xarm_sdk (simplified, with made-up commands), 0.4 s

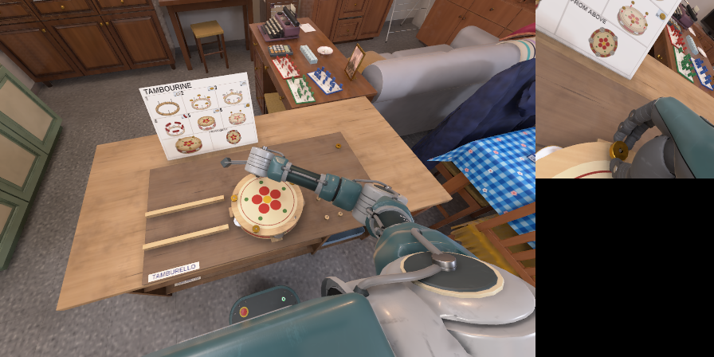R 557 -103 79, -1 0 -100, 96 -26 -1, 17, tips 15 31 124, 24 63 126, 7 62 125, -10 43 56, -22 42 51. Base. Camera 121 -23 722, 52 -14 -84, -27 -96 0
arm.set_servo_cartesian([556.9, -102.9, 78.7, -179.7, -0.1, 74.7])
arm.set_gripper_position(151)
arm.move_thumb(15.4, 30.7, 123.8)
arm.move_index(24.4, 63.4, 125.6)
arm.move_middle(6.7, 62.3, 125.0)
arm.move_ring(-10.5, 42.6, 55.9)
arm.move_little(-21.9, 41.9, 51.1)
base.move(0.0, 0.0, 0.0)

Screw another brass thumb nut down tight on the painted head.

arm.set_servo_cartesian([556.8, -102.2, 77.8, -180.0, 0.6, 23.8])
arm.set_gripper_position(19)
arm.move_thumb(18.0, 43.1, 120.4)
arm.move_index(22.7, 54.2, 122.7)
arm.move_middle(6.1, 56.6, 122.3)
arm.move_ring(-10.7, 42.7, 55.6)
arm.move_little(-21.3, 41.5, 51.4)
base.move(0.0, 0.2, 0.0)
